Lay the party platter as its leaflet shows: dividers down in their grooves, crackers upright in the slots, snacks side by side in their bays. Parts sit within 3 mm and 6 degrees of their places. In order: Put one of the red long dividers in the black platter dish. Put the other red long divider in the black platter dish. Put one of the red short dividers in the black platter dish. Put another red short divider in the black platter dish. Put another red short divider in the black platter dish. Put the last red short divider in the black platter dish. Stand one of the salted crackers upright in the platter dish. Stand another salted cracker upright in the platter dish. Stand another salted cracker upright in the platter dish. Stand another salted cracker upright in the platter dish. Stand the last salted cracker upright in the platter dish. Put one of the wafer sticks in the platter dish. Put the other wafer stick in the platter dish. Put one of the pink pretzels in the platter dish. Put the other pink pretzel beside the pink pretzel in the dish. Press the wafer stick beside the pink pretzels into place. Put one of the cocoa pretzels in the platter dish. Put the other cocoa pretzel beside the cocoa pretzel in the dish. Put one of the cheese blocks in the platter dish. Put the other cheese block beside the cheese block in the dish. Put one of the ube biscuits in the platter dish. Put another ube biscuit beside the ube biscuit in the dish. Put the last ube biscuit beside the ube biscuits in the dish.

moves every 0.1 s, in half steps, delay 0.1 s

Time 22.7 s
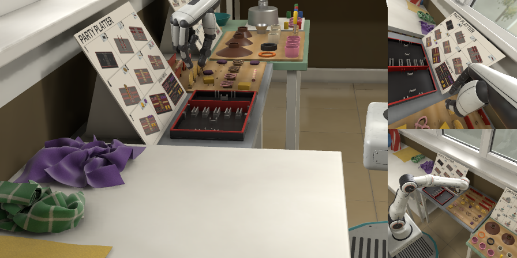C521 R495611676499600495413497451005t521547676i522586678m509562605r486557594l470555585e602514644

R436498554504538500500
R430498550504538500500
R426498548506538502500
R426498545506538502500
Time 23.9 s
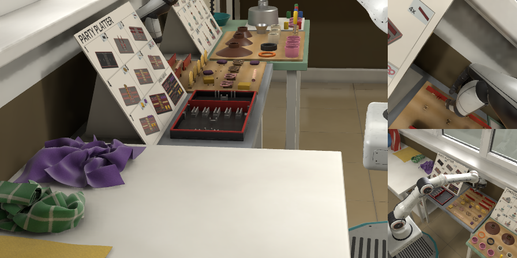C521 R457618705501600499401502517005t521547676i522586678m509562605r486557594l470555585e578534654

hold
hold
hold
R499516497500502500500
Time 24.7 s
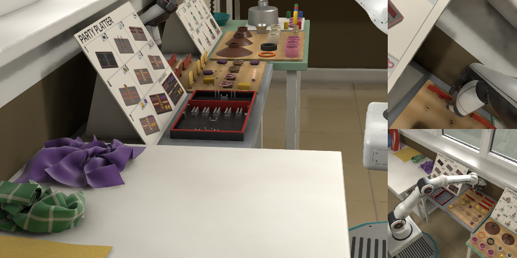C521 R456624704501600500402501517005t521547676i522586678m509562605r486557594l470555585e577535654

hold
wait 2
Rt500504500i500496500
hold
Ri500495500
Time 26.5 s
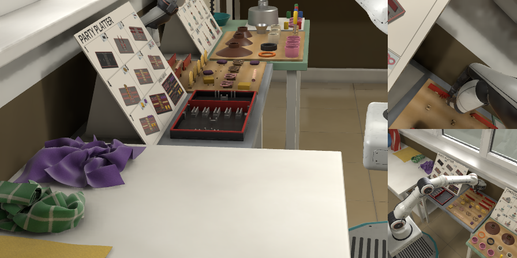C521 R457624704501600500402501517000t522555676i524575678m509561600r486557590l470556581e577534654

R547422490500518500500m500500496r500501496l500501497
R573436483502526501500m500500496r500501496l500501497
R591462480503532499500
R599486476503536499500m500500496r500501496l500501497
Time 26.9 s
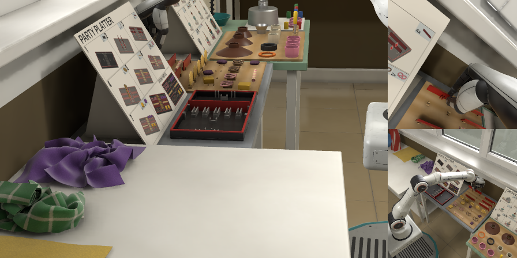C521 R466609702499600500404499530000t521555676i524575678m509561595r486557585l470557576e588523647

R598496473501536498500
R593498470502536497500m500501497r500502498l500501498
R588500464502536497500
R576500456502536497500m500502498r499502499l500501499
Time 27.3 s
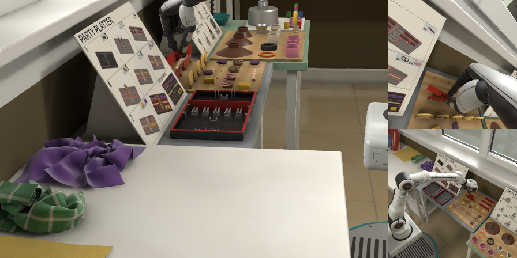C521 R487608697499600502416498555000t521555676i524575678m509562591r486558581l469558573e605511636

R565500447502536497500
R556500439502536497500r499502498
R546500432502536497500
R536500426502536497500
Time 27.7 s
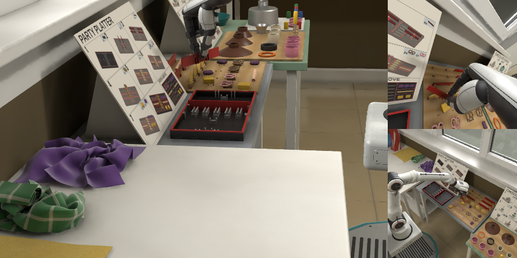C521 R501608686498600504435496576000t521555676i524575678m509564589r486560580l469559572e618507627

R527500417499538497500
R518500409499538497500
R508502403500536496500
R504502398500536496500
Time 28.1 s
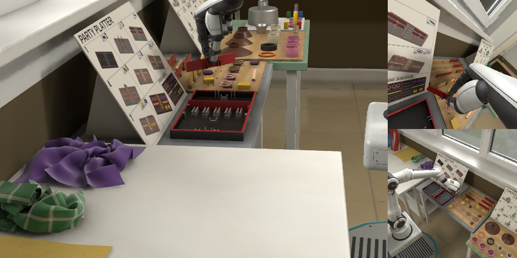C521 R508607669499600505459495591000t521555676i524575678m509564589r485561579l469559572e621506623

R502502397499536497500
R502502397499536497500
R501502396499536497500
R500502397499536497500
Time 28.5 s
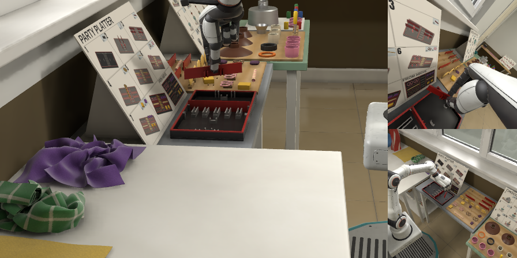C521 R508607647500600507485493599000t521555676i524575678m509564589r485561579l469559572e614507619

R502504397499536497500
R502512401498534499500
R501528410498532499500
R502542427498526499500
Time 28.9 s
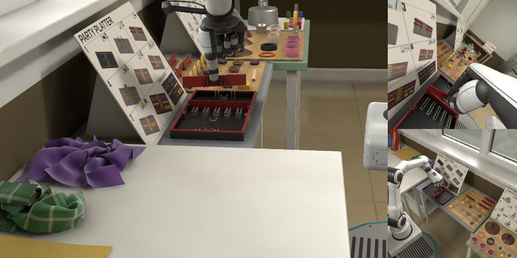C521 R508608625501600509512491599000t521555676i524575678m509564589r485561579l469559572e602511612

R503548447498516499500
R502538468497508498500
R500516488
hold
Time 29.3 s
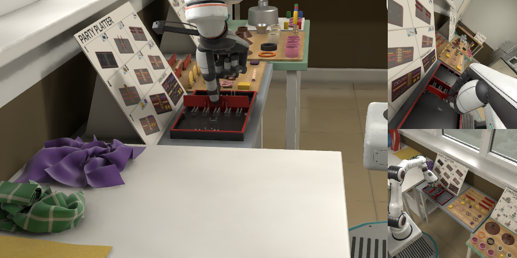C521 R508617613503600509526490596000t521555676i524575678m509564589r485561579l469559572e593517606

hold
R503500499
Rt503511497
hold
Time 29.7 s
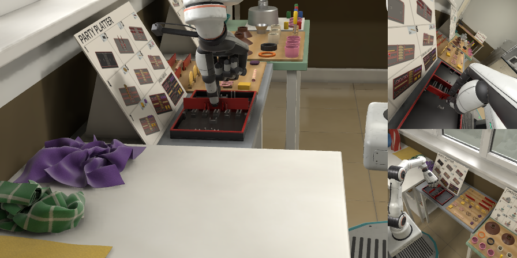C521 R508618613504600508526492596000t521555676i524575678m509564589r485561579l469559572e593517606

hold
R498506503502504504500
R494514506506504506500
R498514503506502506500
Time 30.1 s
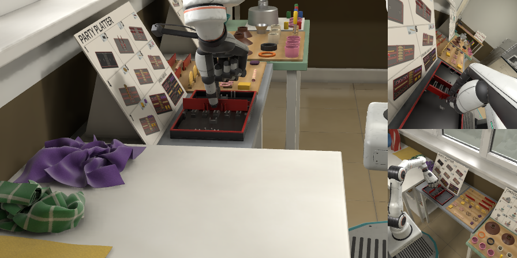C521 R508619613502600509528491596000t522555676i524575678m509564589r485561579l469559572e592517606

R503510502503502507500
R507504500
R507500500
R504500500
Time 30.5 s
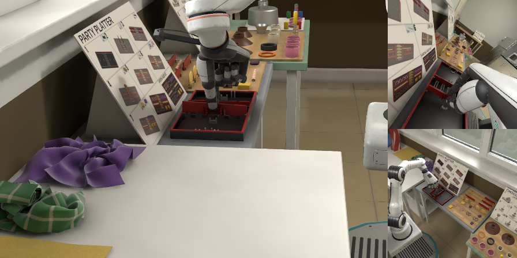C521 R508621613499599511529490595000t522555676i524575678m509564589r485561579l469559572e592517605

R502502501499500497500
R499504502499500494500
R498508503498500492500
R498510503
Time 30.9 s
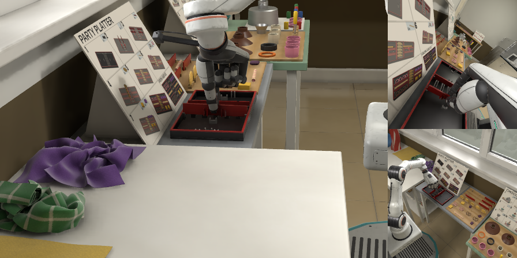C521 R508622613502599511529489595000t522555676i524575678m509564589r485561579l469559572e591518605

R499510502
R502506501
R502504501
hold
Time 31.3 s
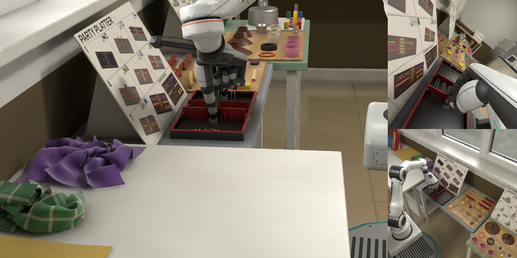C521 R507624613503599510528489595000t522555676i524575678m509564589r485561579l469559572e589519604

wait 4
Rt501506498i501495498
Rt500499500i500499500
Ri500501500
Rt500499500i500502500
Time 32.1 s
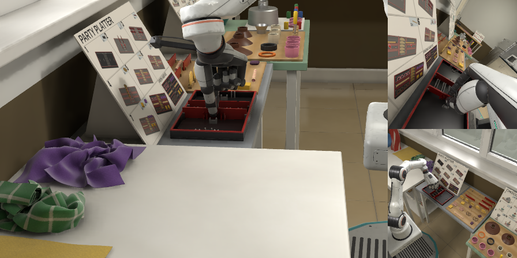C521 R507624613503599511528489595000t521553676i524575678m509564589r485561579l469559572e589519604

Rt501499500i500503500
Rt500498500i499504500
Rt500493500i498510500m500499506r500498505l501498504
Ri498512500l500498504
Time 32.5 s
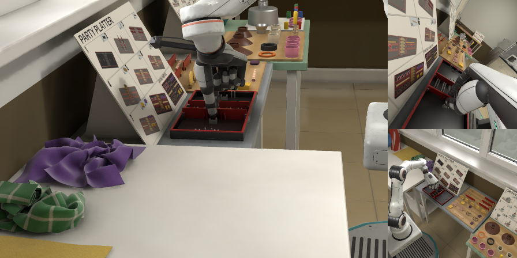C521 R507624613503599510528489595000t522551676i524576677m509564589r486561579l469559572e589519604

Rt500497500i498513501m500499511r500498510l501497508
Rt500497501i498509501r500498507l500499505
R502488501i500502501m500502505r500500505l501500505
R502468501i500497500m500500503r500500503l501500502
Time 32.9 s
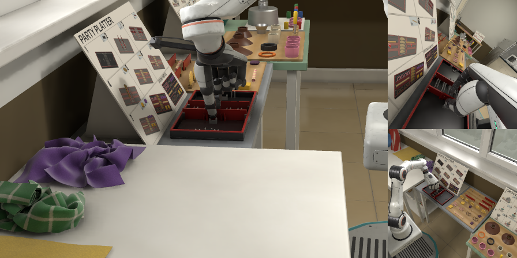C521 R507624613503599510528489595006t522549676i521590678m509562601r486558589l469556580e589519604

R497450515500492500500i501495500m500500503r500500503l501500502
R497446538498480499500t500501500m500499504l500500502
R494456558498472499500t500501500i500498500r500499502l500500502
R493472567498468499500
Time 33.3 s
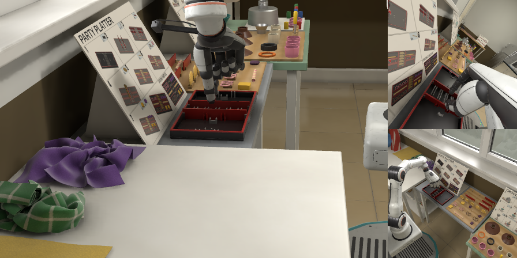C521 R506614619503599510519490598006t521547677i522586678m509562604r486558593l469556583e594516607

R494488565498464499500l501499501
R493494567498464499500l501499501
R493496567499464502500
R491496566499464502500
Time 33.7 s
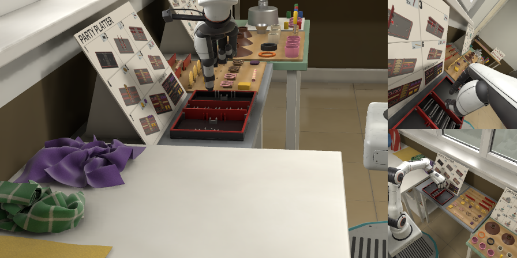C521 R504612633502600508492492599005t521547677i522586678m509562605r486557593l470555584e603511613

R491496566499464502500
R488498566500464500500
R487498565499464502500
R485498564499464502500
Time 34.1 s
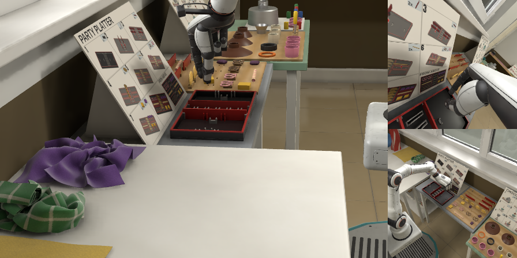C521 R502612647502600507465494593005t521547677i522585678m509562605r486557593l470555585e611508619

R485496564499464502500
R482496565499464502500
R480496564499464502500
R480496564499464502500
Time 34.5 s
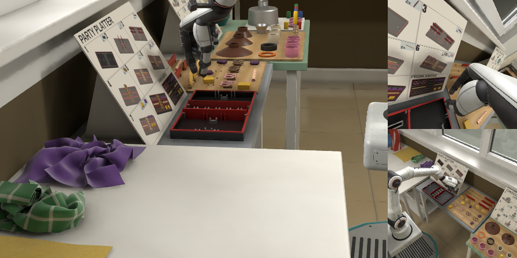C521 R498612661501600505441497580005t521547677i522585678m509562605r486557593l470555585e615507622

R479498562499464502500
R477498561498466503500
R474496562498468503500
R477496559499470502500
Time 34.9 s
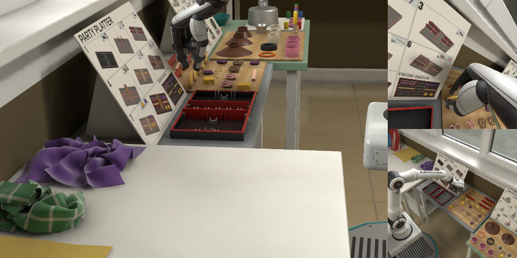C521 R493612674501600503421499561005t521547677i522585678m509562605r486557593l470555585e613507627

R477496554499470502500
R478498552499470502500
R477500554499470502500
R475506558497470501500
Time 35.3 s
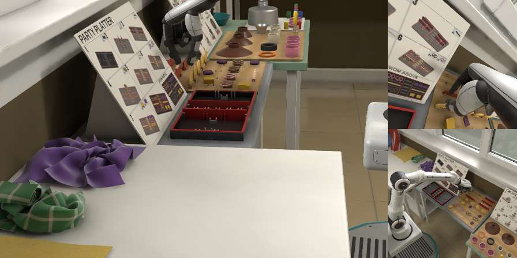C521 R488612685501600502409500541005t521547677i522585678m509562605r486557593l470555585e608510633

R474512559497470501500
R477522554496474502500
R482530546498480503500
R489524531499488502500
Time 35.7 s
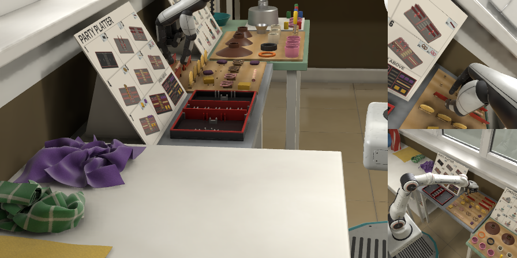C521 R482615697501600500402501521005t521547677i522585678m509562605r486557593l470555585e599515642

R497510512499496502500
hold
hold
hold
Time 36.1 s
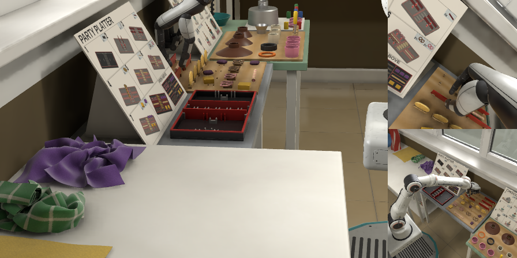C521 R481618700501600500401501517005t521547677i522585678m509562605r486557593l470555585e596518646

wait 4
R501498498
hold
hold
R501502498
R503516499
R502530501
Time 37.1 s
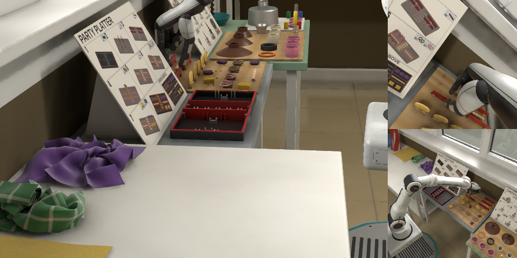C521 R481618700501600500402501517005t521547677i522585678m509562605r486557593l470555585e596518646

R502532501
R503524499
R503510499501498503500
hold
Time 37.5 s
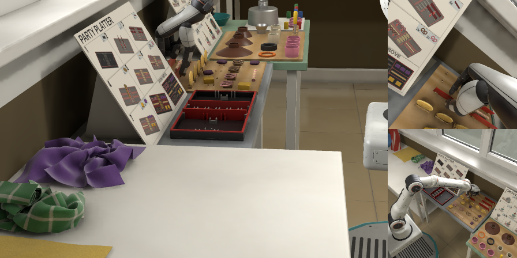C521 R481624700501600500402501517005t521547677i522585678m509562605r486557593l470555585e594519647

hold
hold
Rt500504500i500497500
Rt500506500i501495500
Rt500506500i501495500
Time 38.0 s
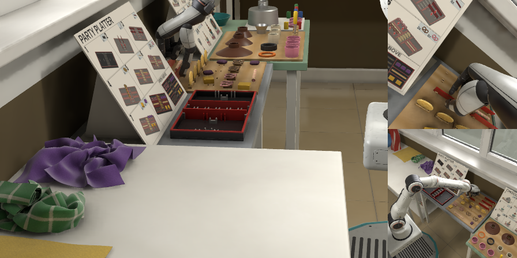C521 R481625700500600500401500516005t521548677i522585678m509562605r486557593l470555585e594519647

Rt500506500i501495500
Rt500505500i500495500
Rt500505500i500495500
R501494498t500501500
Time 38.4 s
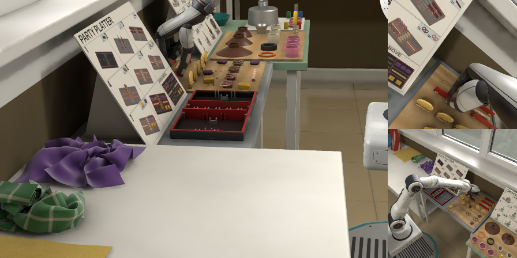C521 R481625700500600500401500516000t522555677i523579679m509562605r486557593l470555585e594519647

R500470496t500505498i501495498m500500499l500500499
R505442489t501510496i502491496m500500495r500501496l500501497
R519424467502502501500t501514495i502488495r500500496l501501496
R532428442m500500495r500500496l501501496
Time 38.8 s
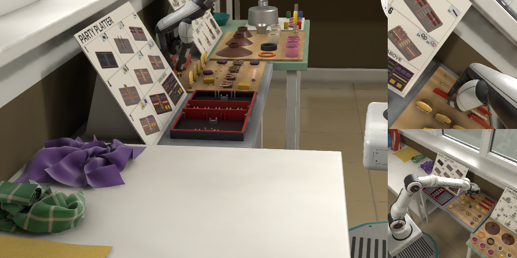C521 R482619699500600500401500517000t521556677i523577678m509562604r486557593l470556583e597517646

R544452421500502500500m500500496r500500496l501501496
R550482411500502500500m500500496r500500496
R552498400500502500500m500500496r500501496l501501497
R546500399499502502500m500500496r500501496l500501497
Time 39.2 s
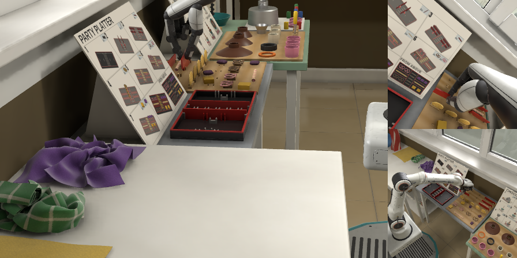C521 R490608683498600501402498519000t521557676i523577678m509563598r486557587l470557578e610509635

R539500395499502502500m500500496r500501496l500501497
R532500392500502500500m500500496r500501496l500501497
R523500391500502500500m500500496l500501497
R515500391497502501500m500501496r499502498
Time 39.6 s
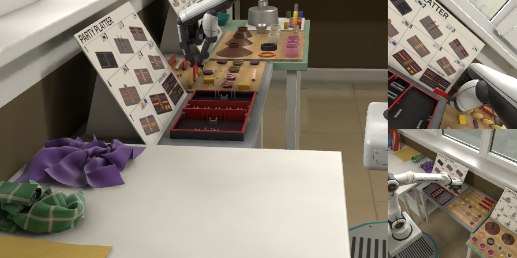C521 R498608661496600502402496521000t521557676i523577678m509563593r486558582l470558575e624505625

R508500388497502501500
R500500388499502502500
R498500389499502502500t502512496r500502499
R498500389499502502500
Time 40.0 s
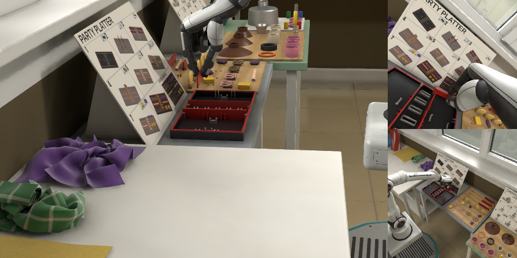C521 R500608637494600503403494523000t521557676i523577678m509564589r486560580l469559573e631505621

R498502389497502501500
R498506392497502501500
R499518402499502502500
R500534415499502502500
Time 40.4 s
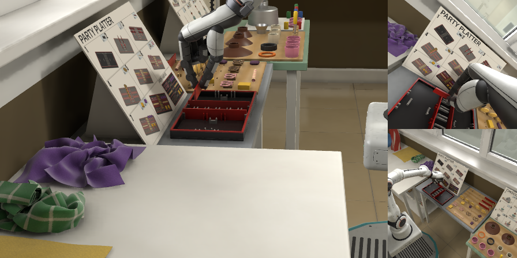C521 R499609613493600504404493526000t521557676i523577678m509564589r486561580l469559572e630505620

R504546438
R504546460497500501500
R505528482
hold
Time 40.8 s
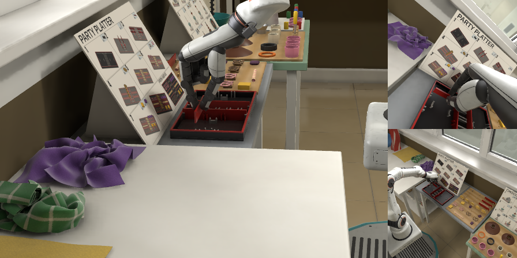C521 R499618599492600504404491527000t521557676i523577678m509564589r486561580l469559572e623505617

hold
hold
hold
hold
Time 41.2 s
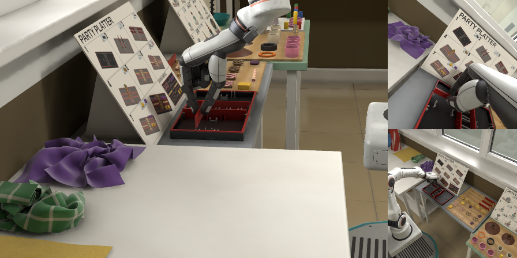C521 R499619598492600503404491527000t521557676i523577678m509564589r486561580l469559572e623505617

hold
R501498503
hold
R501498503
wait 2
R503502507494498501500
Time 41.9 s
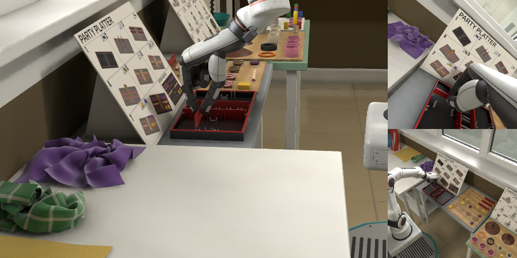C521 R499619599492600503404491527000t521557676i523577678m509564589r486561580l469559572e623505617

R505504510492496502500
R505504510
R505504508
R502504504
